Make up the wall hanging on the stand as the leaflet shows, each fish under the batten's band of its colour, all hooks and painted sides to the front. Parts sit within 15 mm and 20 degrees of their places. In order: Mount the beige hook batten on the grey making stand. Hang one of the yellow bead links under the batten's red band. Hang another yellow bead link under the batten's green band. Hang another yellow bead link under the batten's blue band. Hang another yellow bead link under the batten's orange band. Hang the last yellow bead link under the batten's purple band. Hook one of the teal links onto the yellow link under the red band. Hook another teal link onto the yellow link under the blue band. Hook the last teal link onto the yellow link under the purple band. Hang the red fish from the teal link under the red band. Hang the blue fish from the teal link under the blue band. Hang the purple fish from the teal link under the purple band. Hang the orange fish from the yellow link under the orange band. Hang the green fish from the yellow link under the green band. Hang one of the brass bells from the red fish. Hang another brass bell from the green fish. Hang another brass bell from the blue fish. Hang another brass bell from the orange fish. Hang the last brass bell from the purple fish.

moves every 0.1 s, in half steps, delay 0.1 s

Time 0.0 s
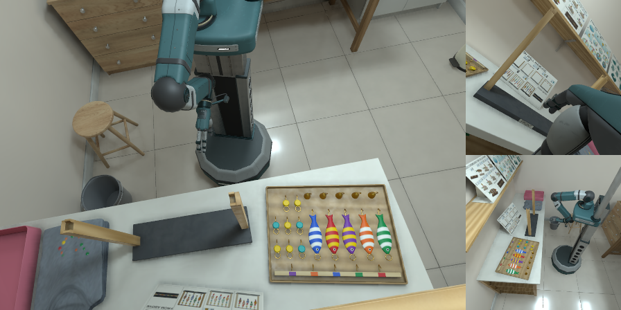C566 R451736371496588452484453413096t515488623i521606624m504606625e445640360

hold
Rm500498500
Ri498500500m500481499
Ri496500500m500456485
Ri495500500m501445462
Rm502460457
Ri498500500m502483470
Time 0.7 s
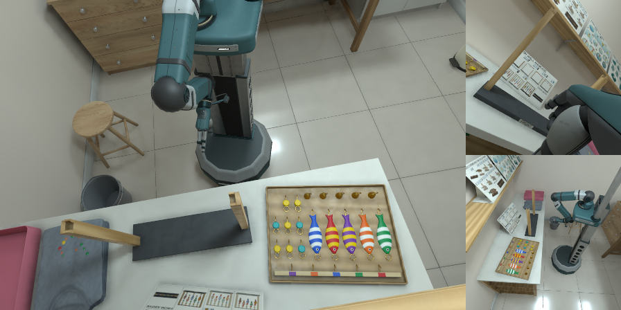C566 R451736371496588453484453413076t515488623i517605624m505552599e445640360

hold
Rm500499493
Rm500500495
B500500502
B501500506
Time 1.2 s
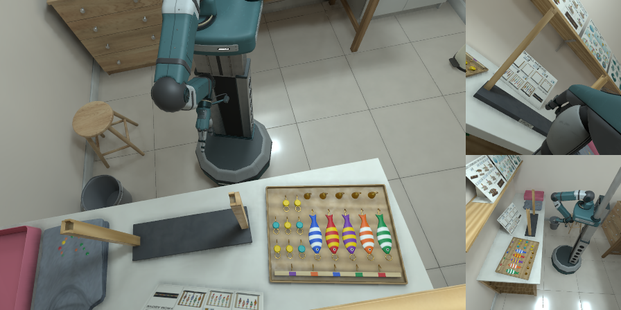C566 R451736371496588453484453413072t515488623i516605624m506544575e445640360

B502500513
B503500520
B504500527
B506500533
B507500539
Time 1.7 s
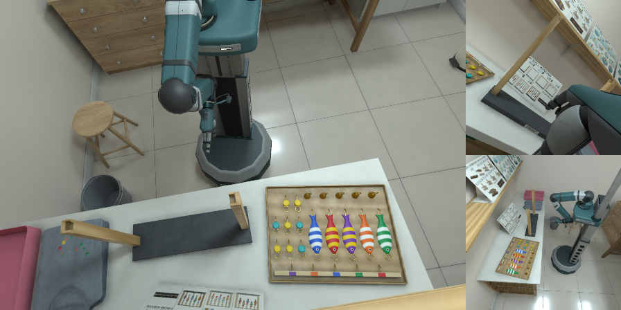C566 R455736369499588452489453413072t515488623i516605624m506544575e450640358

B507500545
R502500500 B508500550
B509500556
B510501561
B510501565
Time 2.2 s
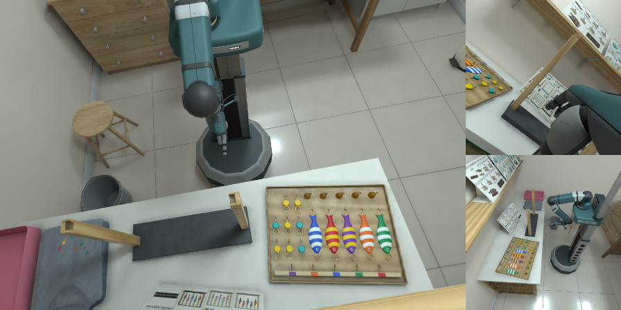C566 R472736366508588453506453412072t515488623i516605624m506544575e467640354

B511501569
B512501572
B513501576
B513501579
B513501582
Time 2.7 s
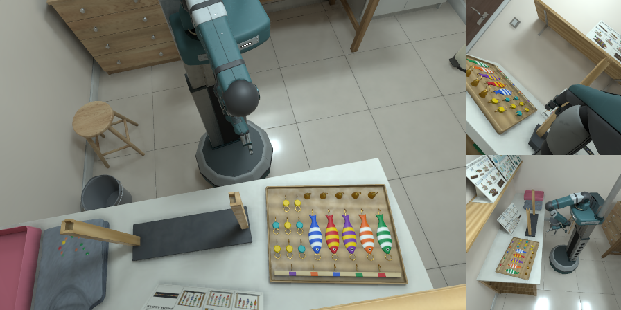C566 R493736366519588456527453416072t515488623i516605624m506544575e493640353

B513501584
B514501585
B514501586
B514501587
B514501588
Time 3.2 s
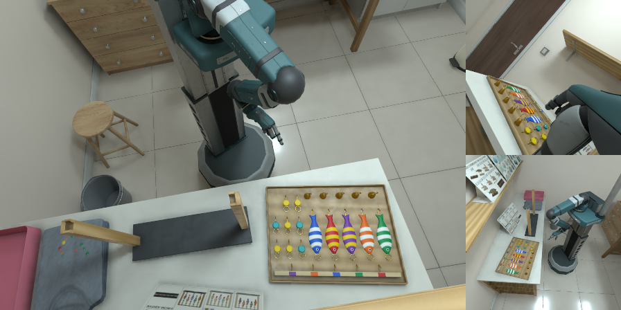C566 R521736375533588465554453430072t515488623i516605624m506544575e523640361

B514501587
B514501586
B514501584
B513501582
B513501580
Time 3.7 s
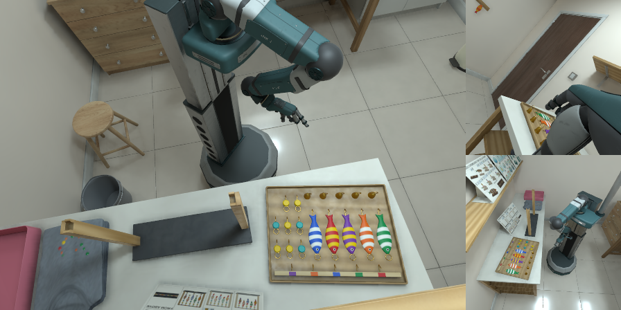C566 R542736389541588476571453448072t515488623i516605624m506544575e549640379

B513501577
B512501573
B511501569
B510501565
B510501559
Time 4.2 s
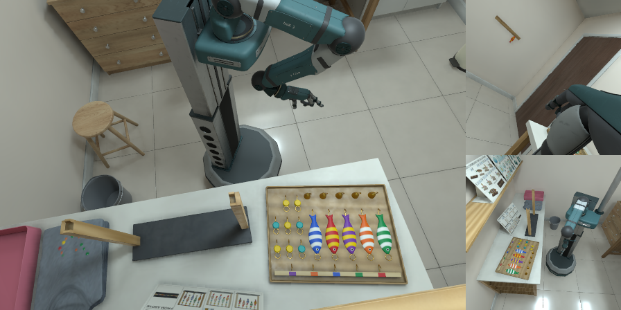C566 R558736410546588489583453472072t515488623i516605624m506544575e567640401

B509501555
B508501549
B507501544
B506501538
B505501532
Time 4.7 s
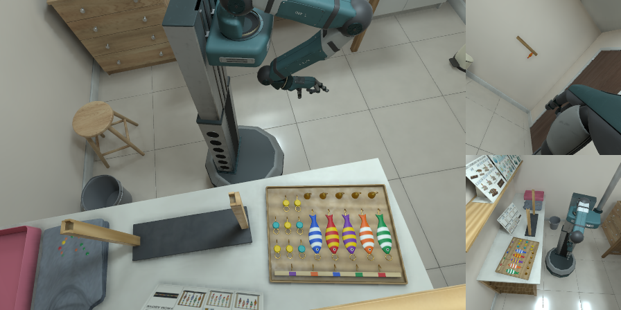C566 R565736425548588498587453488072t515488623i516605624m506544575e576640418

B504501526
B503501519
B502501513
R500500498
hold
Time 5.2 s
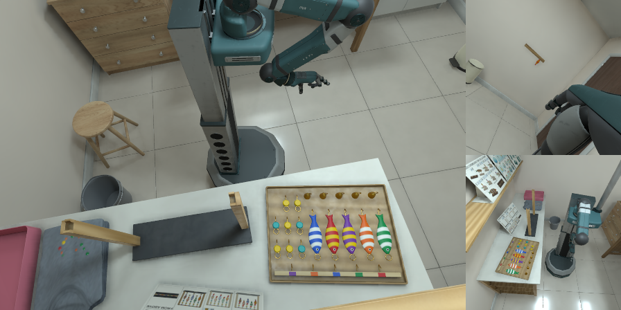C566 R567736431548588502588453495072t515488623i516605624m506544575e578640427

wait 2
B500500500
R500502500
R500510500e500510500
R500518500e500518500
R500526500e500526500
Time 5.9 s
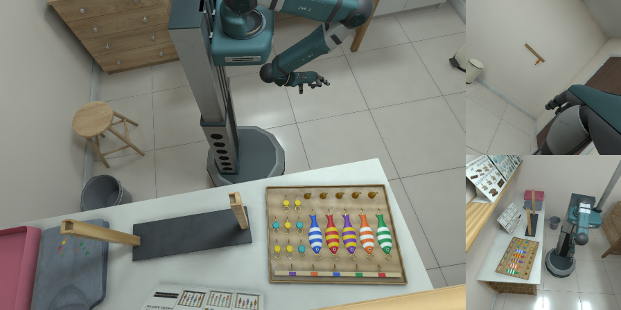C566 R567737431548588502588452495072t515488623i516605624m506544575e578640427

R500532500e500534500
R500542500e500542500
R500548500e498548500
R500552500e498550500
R500550500e498548500
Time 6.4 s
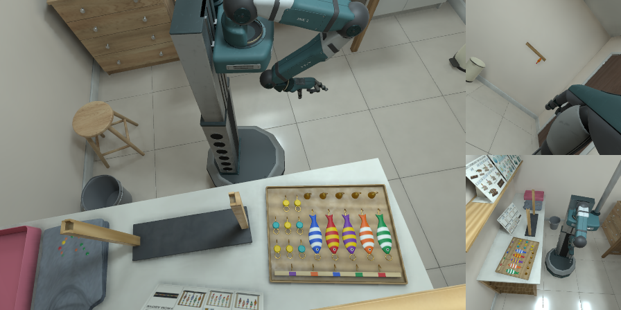C566 R567747431548588502588452495072t515488623i516605624m506544575e578650427

R500540500e500540500
R500538500e500538500
R500536500e500538500
R500540500e500540500
R500540500e500540500
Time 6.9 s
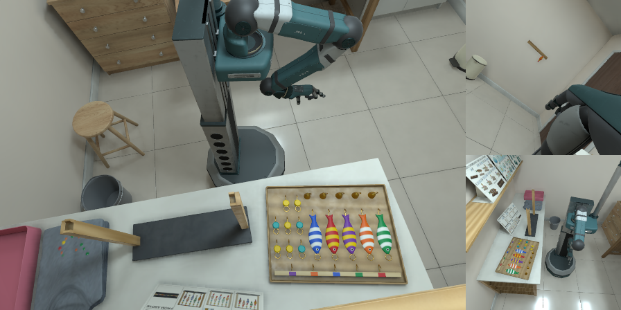C566 R567757431548588502588453495072t515488623i516605624m506544575e578662427

R500538500e500538500
R500536500e500538500
R500540500e500542500
R500546500e500546500
R500544500e500544500
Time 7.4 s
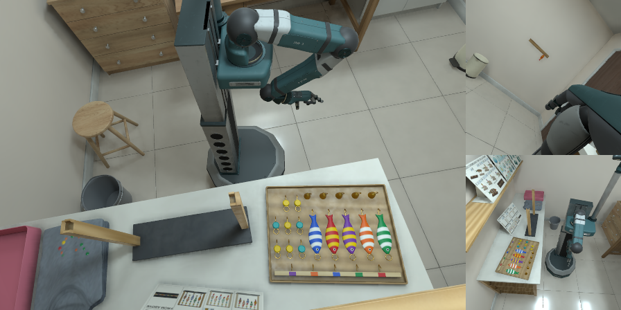C566 R567768431548588502588452495072t515488623i516605624m506544575e578672427

R500544500e500544500
R500544500e500544500
R500542500e500542500
R500538500e500540500
R500540498e500542498
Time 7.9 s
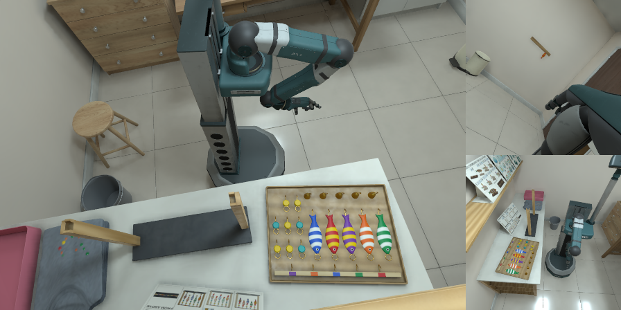C566 R567781431548588502588453495072t515488623i516605624m506544575e578684427

R500546500e500546500
R500546500e500546500
R500546500e500546500
R500544500e500544500
R500544500e500544500
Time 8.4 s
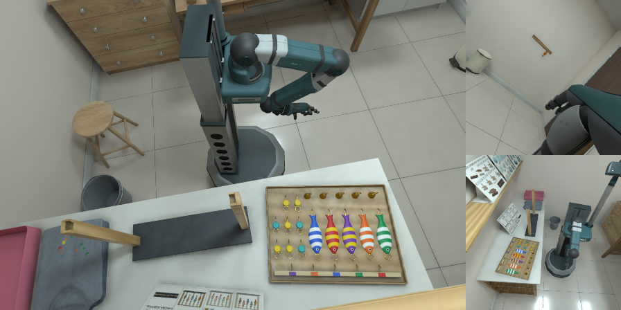C566 R567793431548588502588452495072t515488623i516605624m506544575e578696427

R500546500e500546500
R500546500e500546500
R500542500e500544500
R500538500e502540500
R500530500e502532500
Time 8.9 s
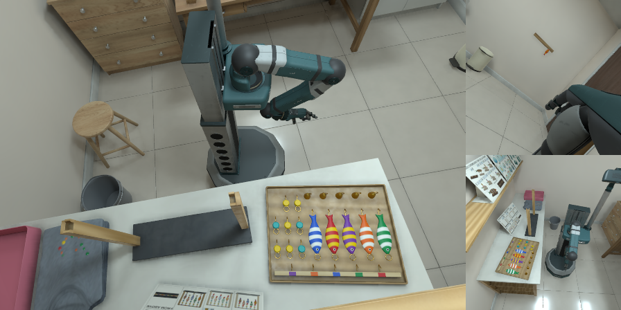C566 R567805431548588502588452495072t515488623i516605624m506544575e578708427

R498522500e502524500
R500514500
hold
hold
hold
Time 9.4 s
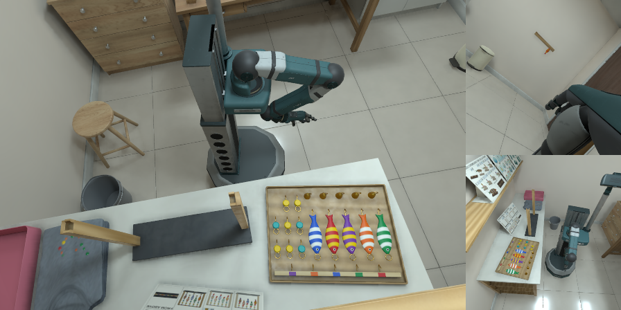C566 R567810431548588502588452495072t515488623i516605624m506544575e579713427

R500500496500502500500t500501500i500499500
R510488482500508500500t500512501i500489501
R525476466502514502500t500512501i500488501
R537464449502520502500t500515501i500485501
R541454433502526504500t500513500i500486500
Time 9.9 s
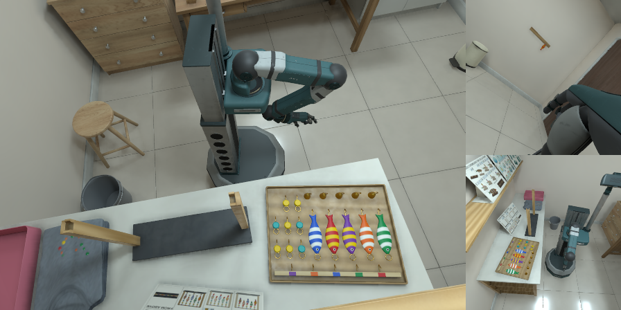C566 R570806426547588499588453488055t515499624i516594625m506544575e579709423

R539450421504528504500t500513500i500487500
R537448415504530502500t500513500i500488500
R534446411504530502500t500512500i500488500
R530446408506530504500t500510500i500488500
R524448406506528504500t500509500i500490500
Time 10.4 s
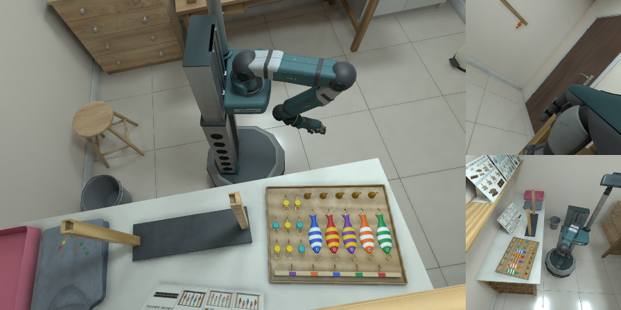C566 R579793404543590491583457464025t515518624i516573625m506544574e577685403

R520450406506528504500t500508500i500496500
R516448404506528504500t500501499i500497499
R512448402508528504500t501512497i501486496m500500498
R508450402508528504500t500504499i500496499m500500499
R506450400508526504500t501515497i502488497m500500498
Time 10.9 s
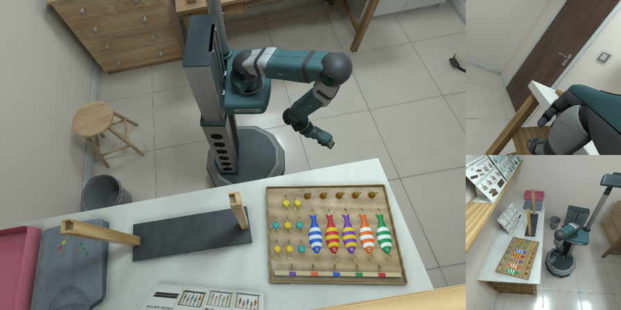C566 R583780382538592487573462443011t515527624i516563624m506544574e563659388

R504450400508526504500t499497501i499507502m500500501
R502452400510526502500t500504499i500497499m500500499
R500454398512526502500t499492502i498509502m500500502
R498456396512526502500m500500501
R496460396512524502500
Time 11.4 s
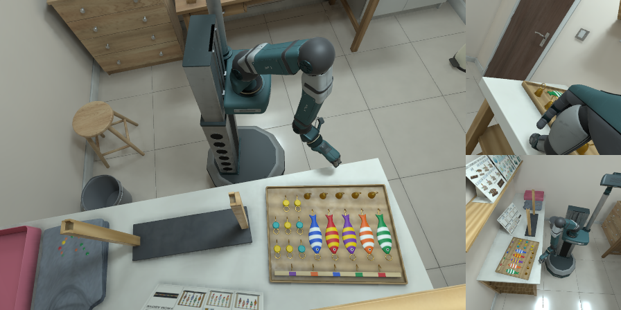C566 R584768356533594488558470424003t515534623i516559624m506544573e545639384

R496462394510524502500
R496466394510522502500
R494470392512522502500
R492472392510522500500
R490476392510522500500
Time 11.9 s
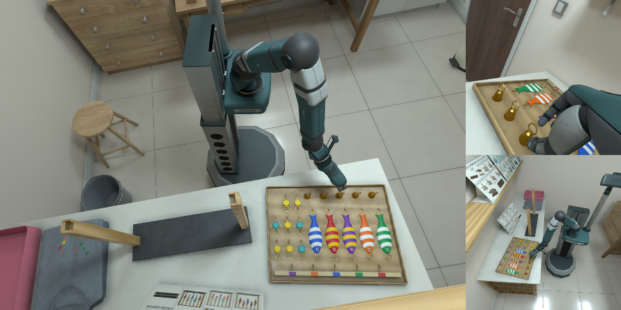C566 R582758326529595493539481410012t515528624i515565625m506544574e533632381

R488480390508520500500
R486482390508520500500
R482484390508518500500
R480488392508518500500
R478492394506518498500
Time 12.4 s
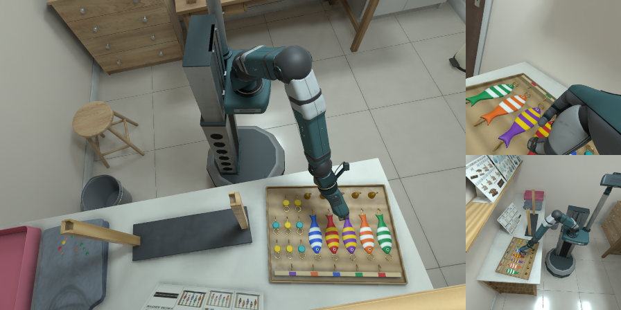C566 R579753298528596496522490403012t515528624i515565625m506544574e528635374

R476494398506516498500
R476496408504514500500
R477498422504512500500
R481500440502510498500
R485500456500508498500
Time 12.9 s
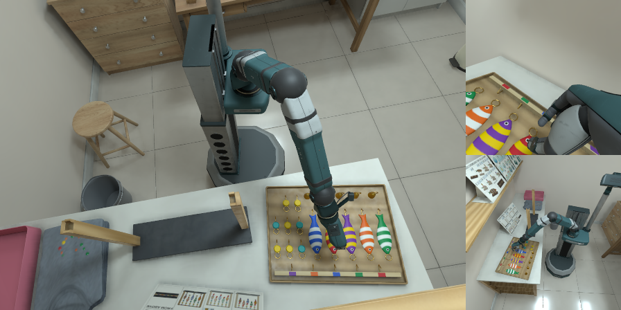C566 R573752274529596498508495400012t515528624i515565625m506544574e525645365

R490498476
hold
hold
R500500500
R500502496
R498504480502502500500
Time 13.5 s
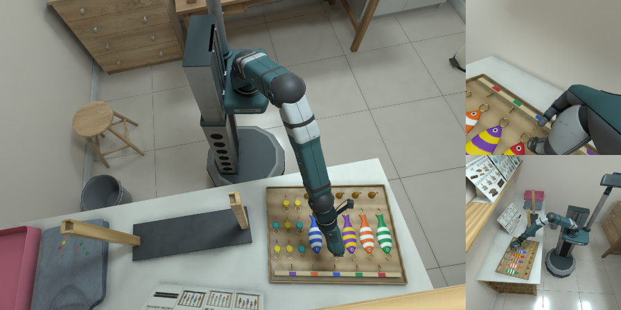C566 R571751270529596497506495400012t515528624i515565625m506544574e524647362

R495506460504506500500
R491508440504508500500
R487512428504508500500
R487514428504510498500
R487516438502508498500
